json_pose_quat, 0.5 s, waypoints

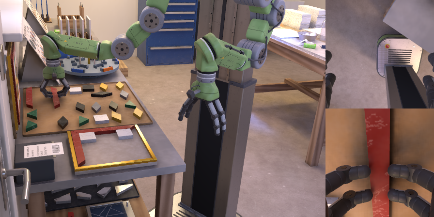R 375 -562 14, 0 0 -100, 86 -51 0, 20, tips 18 -18 130, 18 18 130, -18 18 131, -18 -18 131. L 330 204 137, 0 0 -100, 0 -100 0, 126, tips 18 74 147, 18 -74 147, -18 -74 147, -18 74 147. Base. Camera 1304 841 682, -71 -59 -40, -65 76 5
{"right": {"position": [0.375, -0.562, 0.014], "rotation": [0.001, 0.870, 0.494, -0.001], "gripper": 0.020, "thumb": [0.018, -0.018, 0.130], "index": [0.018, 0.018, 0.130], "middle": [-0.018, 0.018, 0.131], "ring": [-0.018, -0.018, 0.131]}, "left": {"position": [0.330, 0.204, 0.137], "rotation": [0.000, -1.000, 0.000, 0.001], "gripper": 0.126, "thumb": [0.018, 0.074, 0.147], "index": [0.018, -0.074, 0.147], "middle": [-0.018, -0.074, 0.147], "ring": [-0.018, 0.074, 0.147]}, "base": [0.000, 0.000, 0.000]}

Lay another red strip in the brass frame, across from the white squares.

{"right": {"position": [0.378, -0.552, 0.048], "rotation": [0.000, 0.864, 0.503, -0.001], "gripper": 0.005, "thumb": [0.018, -0.012, 0.127], "index": [0.018, 0.007, 0.125], "middle": [-0.018, 0.006, 0.125], "ring": [-0.018, -0.005, 0.124]}}
